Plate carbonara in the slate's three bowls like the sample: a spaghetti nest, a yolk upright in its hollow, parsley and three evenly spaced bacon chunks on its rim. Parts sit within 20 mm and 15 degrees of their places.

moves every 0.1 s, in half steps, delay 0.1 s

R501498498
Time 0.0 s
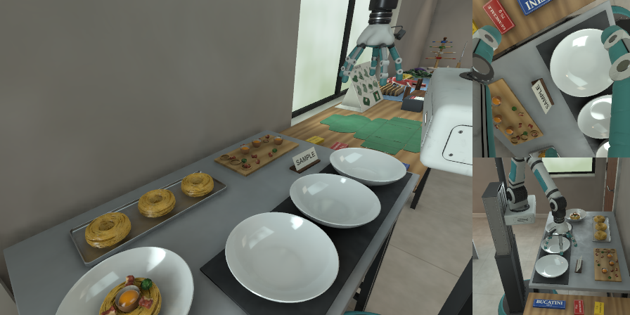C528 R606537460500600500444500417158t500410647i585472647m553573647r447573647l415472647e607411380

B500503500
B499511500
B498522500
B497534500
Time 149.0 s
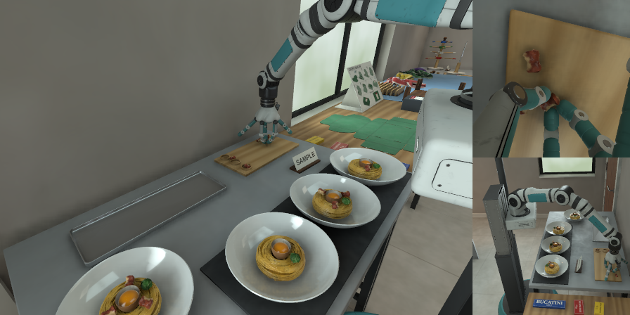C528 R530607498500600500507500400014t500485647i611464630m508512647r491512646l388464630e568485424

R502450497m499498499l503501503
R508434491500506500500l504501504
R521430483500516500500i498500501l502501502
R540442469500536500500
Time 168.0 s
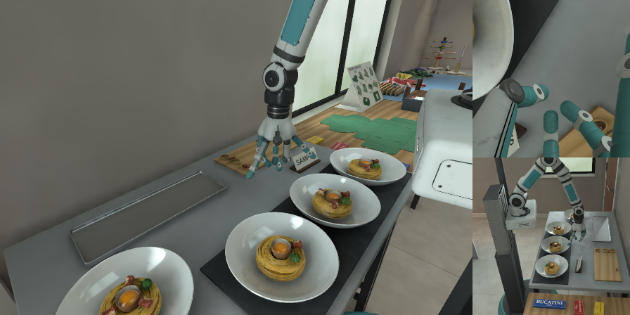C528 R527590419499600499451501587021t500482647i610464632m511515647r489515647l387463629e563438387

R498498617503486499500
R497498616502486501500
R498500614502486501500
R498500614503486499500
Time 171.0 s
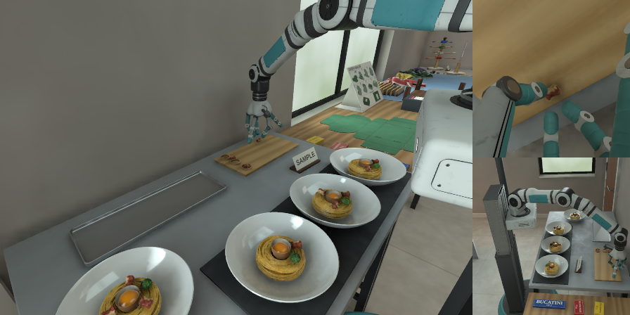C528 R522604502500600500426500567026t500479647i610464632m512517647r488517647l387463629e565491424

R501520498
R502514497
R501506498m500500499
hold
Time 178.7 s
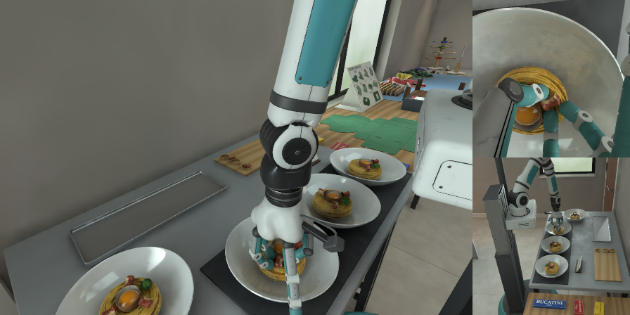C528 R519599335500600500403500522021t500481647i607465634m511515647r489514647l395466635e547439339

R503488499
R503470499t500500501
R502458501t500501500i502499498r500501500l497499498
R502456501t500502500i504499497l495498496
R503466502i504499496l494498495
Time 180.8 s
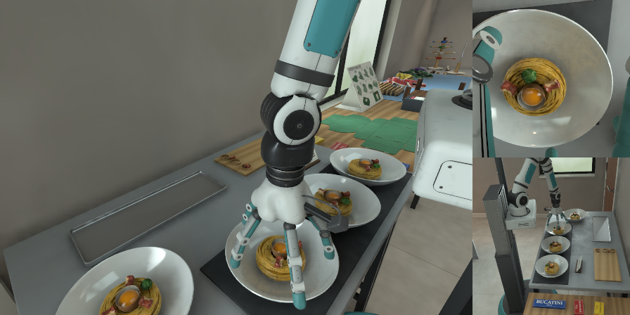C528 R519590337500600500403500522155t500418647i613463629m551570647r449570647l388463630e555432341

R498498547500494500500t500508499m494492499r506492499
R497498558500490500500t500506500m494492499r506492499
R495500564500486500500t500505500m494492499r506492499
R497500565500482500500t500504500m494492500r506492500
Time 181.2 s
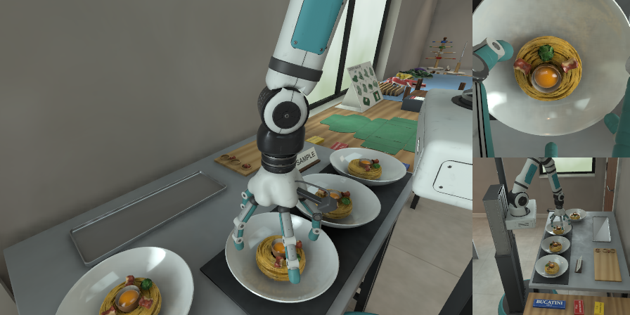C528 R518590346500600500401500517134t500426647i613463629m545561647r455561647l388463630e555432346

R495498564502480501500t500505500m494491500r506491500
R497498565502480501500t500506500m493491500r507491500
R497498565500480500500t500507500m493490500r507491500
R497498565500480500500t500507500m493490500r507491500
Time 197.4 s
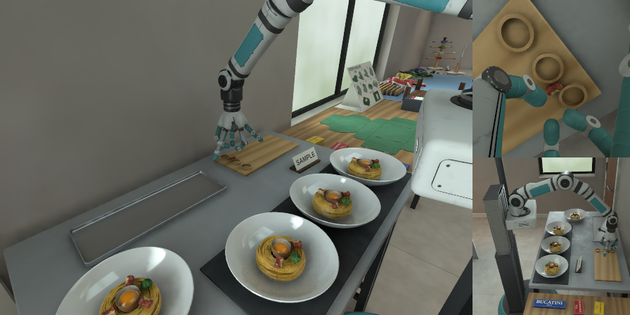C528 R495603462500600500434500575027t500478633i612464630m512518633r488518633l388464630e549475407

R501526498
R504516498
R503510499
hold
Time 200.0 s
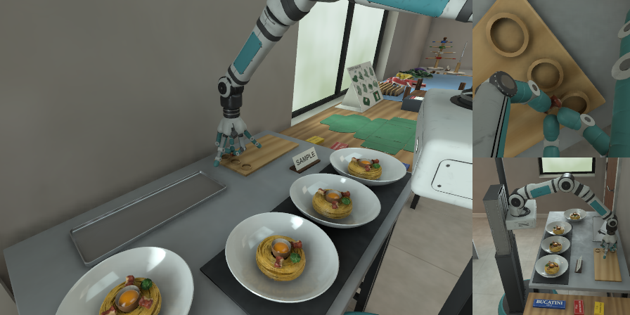C528 R494606462500600500434500575013t500486632i606466636m508512632r492512633l393465634e549475407

R503476499
R502452497
R505438482500496500500r500499500
R509442458500492500500t500501499
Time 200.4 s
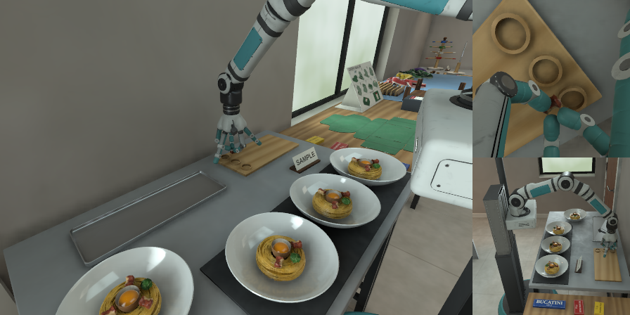C528 R495599461499600500434500575013t500486633i606466636m509512632r492512633l393465634e550469405

R515452428500478500500
R518468401500462500500
R522482389500452500500
R521492386500448500500
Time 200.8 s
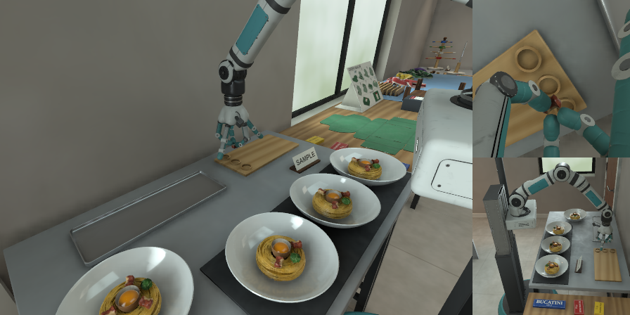C528 R497591445499600500420499560013t500486632i606466636m508512632r492512633l393465634e552454395

R522498389498448499500
R522498389498448499500
R522498389500448500500
R523498388500448500500
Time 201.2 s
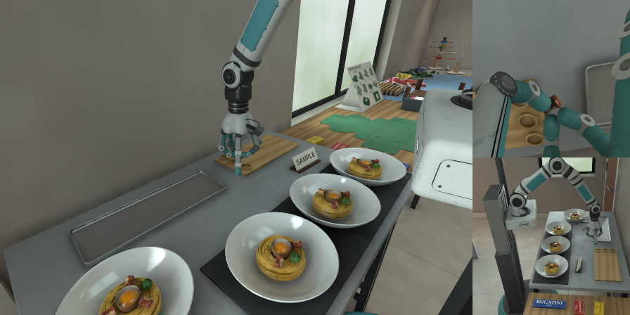C528 R502590421499600500403499525013t500486632i606466636m508512632r492512633l393465634e552445384

R523498388498448499500
R523498388498448499500
R522500389498448499500
R522500389500448500500
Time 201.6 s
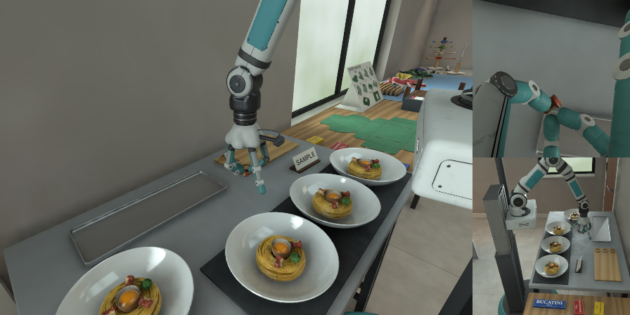C528 R506590397500600500401500487013t500486632i606466636m508512632r492512633l393465634e552439373

R522498389500448500500
R524498389498446499500
R523498390497446501500
R522500392497450501500
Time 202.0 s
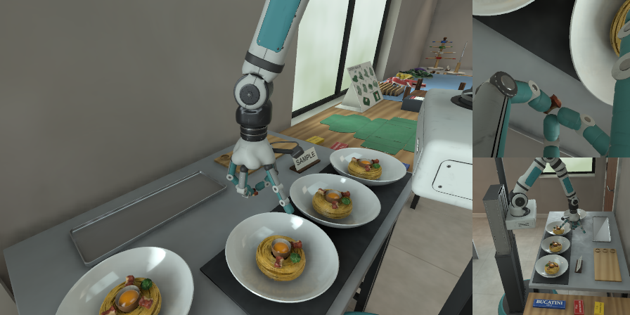C528 R510591373500600501414500450013t500486632i606466636m508512632r492512633l393465634e552435360

R522504396500460500500
R519510407500472500500
R515514431497484501500
R511514459
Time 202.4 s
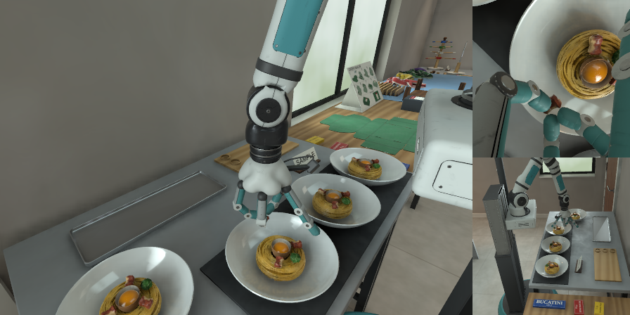C528 R514592352500600501430500428013t500486632i606466636m508512632r492512633l393465634e551435349

R507510483
R503502495500500500500
hold
hold
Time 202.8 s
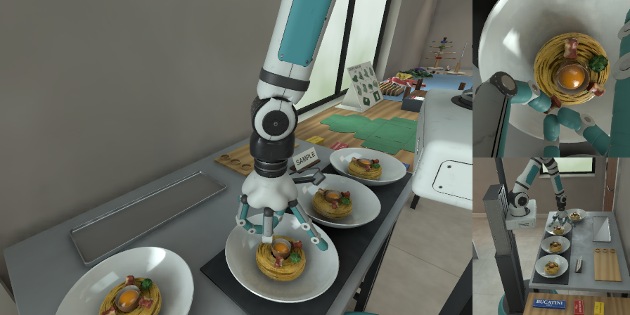C528 R515594348500600500431500428013t500486632i606466636m508512632r492512633l393465634e550436348

hold
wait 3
R503498502
hold
hold
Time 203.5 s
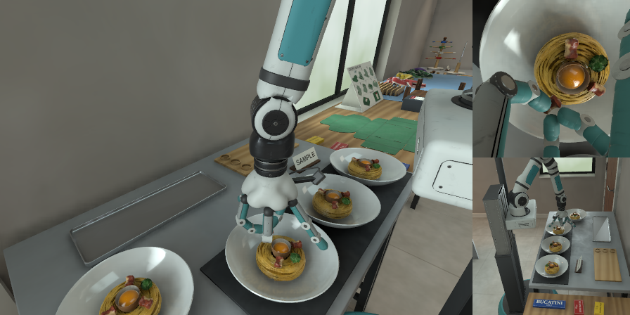C528 R515594348500600500431500428013t500486632i606466636m508512632r492512633l393465634e550436348

hold
R503508499500506500500
R503520499500510500500
R504526501
R504524501
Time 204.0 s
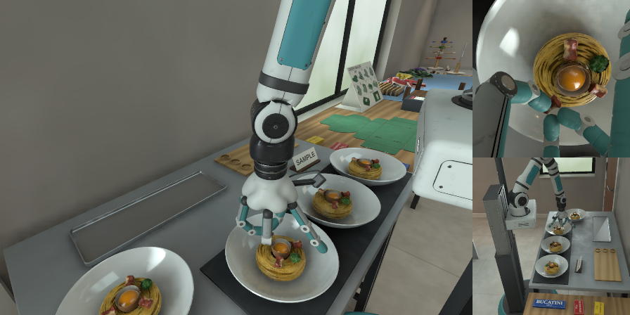C528 R515597348500600500428500431013t500486632i606466636m508512632r492512633l393465634e547438348

R503518499
R503512499
R502506501
hold
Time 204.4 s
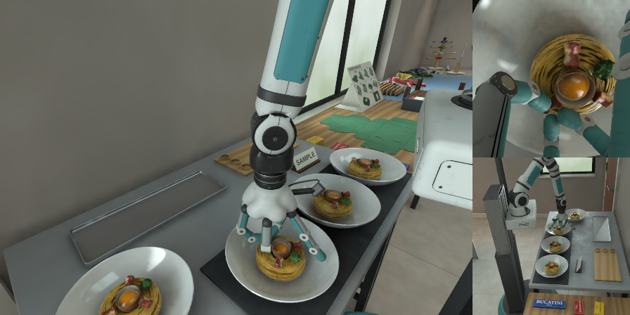C528 R515601348500600500428500431013t500486632i606466636m509512632r492512633l393465634e545441348

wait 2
Ri502499498l499500499
Rt500500501i501500500r500499500l499500500
Rt500499500m500501500r500501500
Rm501501500r499501500
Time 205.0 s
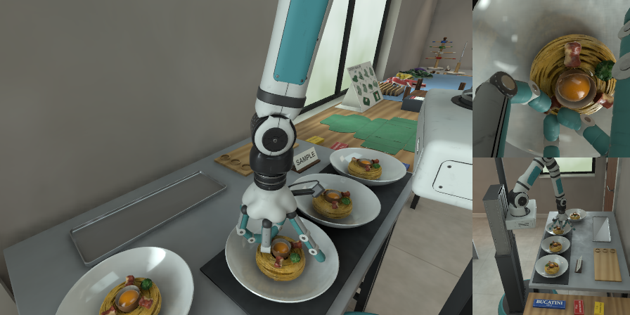C528 R515601348500600500428500431013t500486632i605466636m509512632r492512633l393465635e545441348

Rt500498500m501502500r499502500l500499500
Rt500497500i502499498m502503500r497503500l499499499
Rt500497500i504498496m502502500l497499497
Ri505498495l496499497
Ri505498496
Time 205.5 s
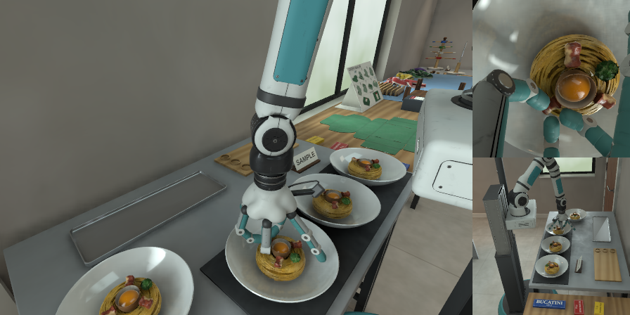C528 R515601348500600500428500431020t500482632i608465633m510515632r489515633l393465634e545441348

Ri504499497
Rl497499497
hold
hold
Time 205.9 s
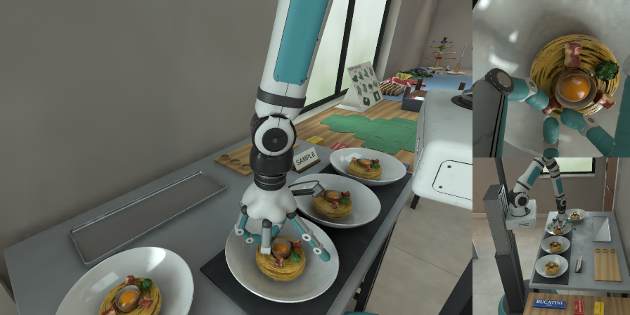C528 R515601348500600500428500431021t500482632i613463629m511515632r489515633l388463630e545441348

R503478499
R504456501
R504428505
R503412514
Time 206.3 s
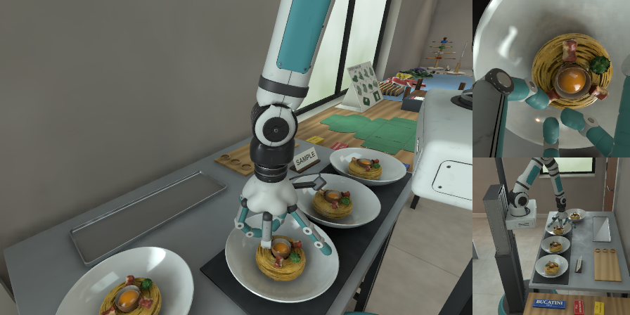C528 R515595348500600500428500431021t500482632i613463629m511515632r489515633l387463629e548437348

R504412541
R505424571
R506442595
R506458605
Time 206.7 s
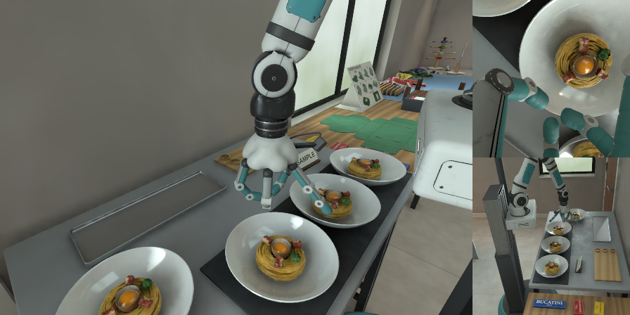C528 R516576362500600500428500431021t500482632i613464629m511515632r489515633l387463629e566425354

R507466611
R506468613
R506468613
R507470611
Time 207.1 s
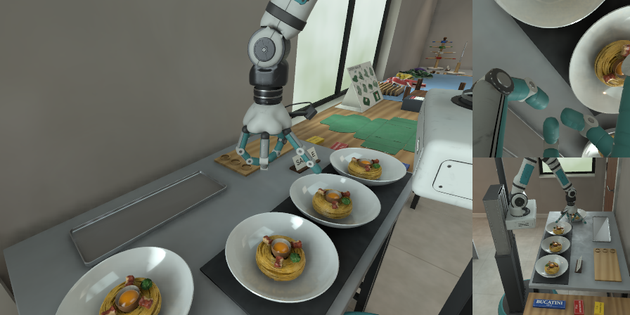C528 R517570385500600499428499431021t500482632i613464629m511515632r489515633l387463629e571424363

R506468610
R506468610
R506470605
R506474595
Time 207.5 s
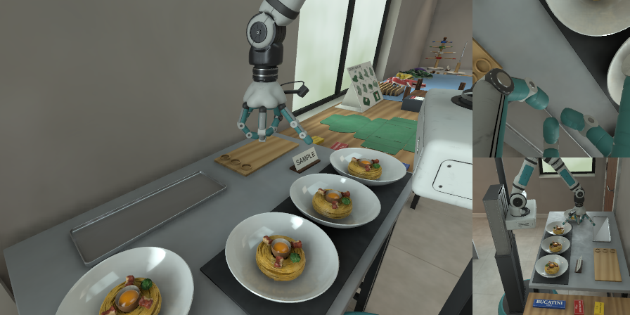C528 R517563408500600500428500431021t500482632i613464629m511515632r489515633l387463629e574425370

R504478573
R505484549
R504492522
R503498507
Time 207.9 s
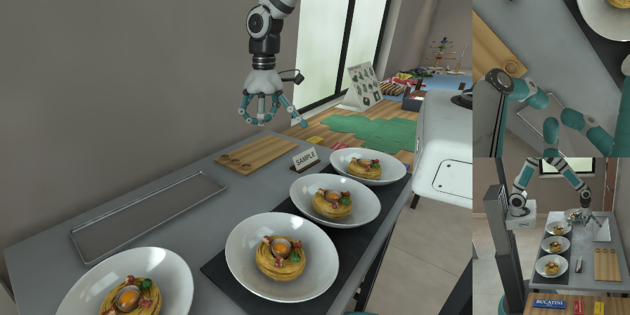C528 R518560420500600500428500431021t500482632i613464629m511515632r489515633l387463629e574426374

hold
hold
R503498499
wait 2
R504498498
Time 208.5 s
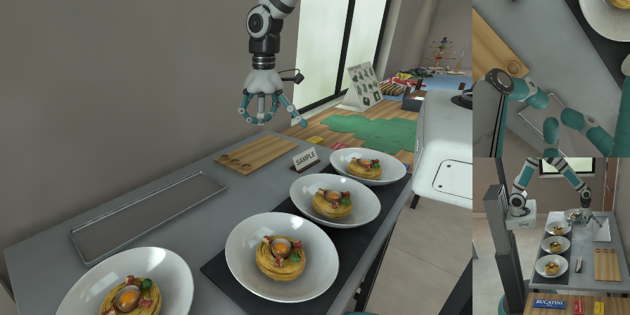C528 R518560420500600500428500431021t500482632i613464629m511515632r489515633l387463629e574426374

hold
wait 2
Rt500497503i499500501m502502503r499502502l501501501
Rt500482512i493502506m510515512r490514511l507503506
Rt500456518i483505512m526536518r474535517l517506512
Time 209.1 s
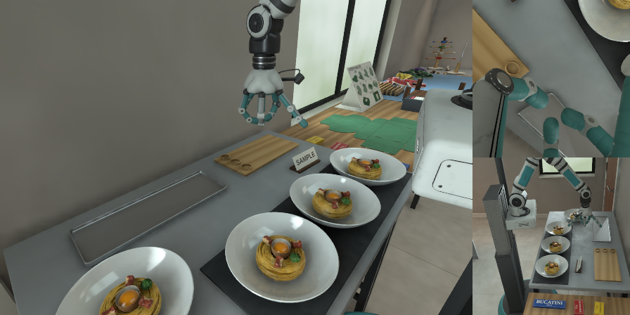C528 R518560420500600500428500431029t500477636i611464631m513518636r487518636l389464631e574426374

Rt500441513i477508515m535548513r465548513l523507515
Rt500449503i479507512m532544503r468545503l521507512
Rt500467496m521528496r479529496l513504507
hold
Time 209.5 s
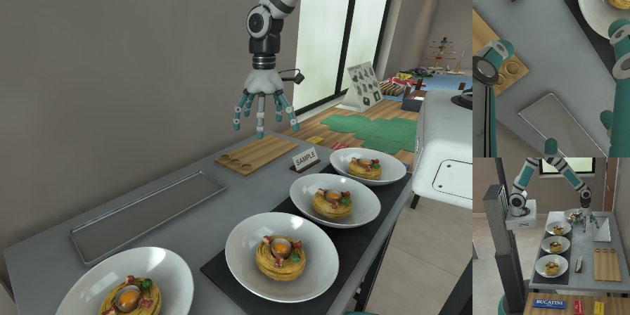C528 R518560420500600500428500431151t500416648i588472646m549568649r451568649l412472645e574426374

hold
hold
hold
Rm500501500
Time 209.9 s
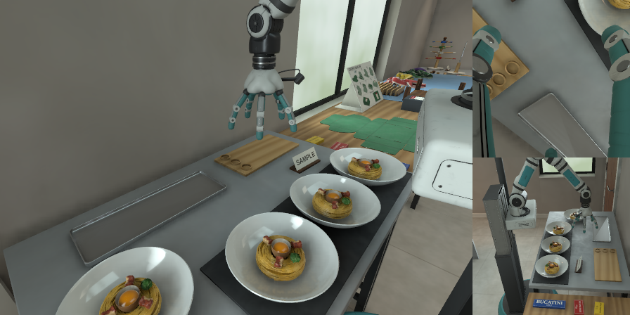C528 R518560420500600500428500431158t500410647i586472647m553572647r447573646l414472646e574426374

hold
hold
hold
hold
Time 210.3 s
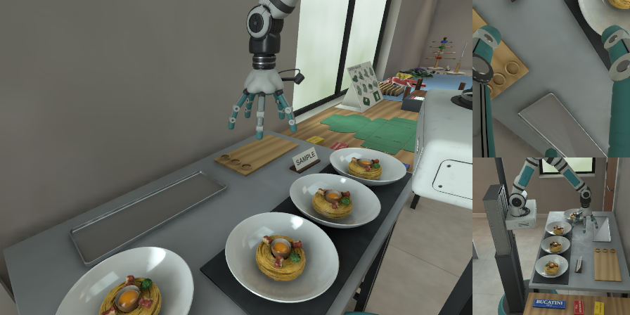C528 R518560420500600500428500431158t500410646i586472647m553573646r447573646l414472646e574426374

hold
hold
hold
hold
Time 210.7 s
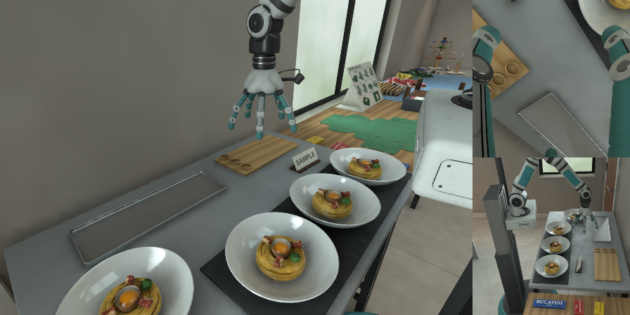C528 R518560420500600500428500431158t500410646i586472647m553573646r447573646l414472646e574426374

done
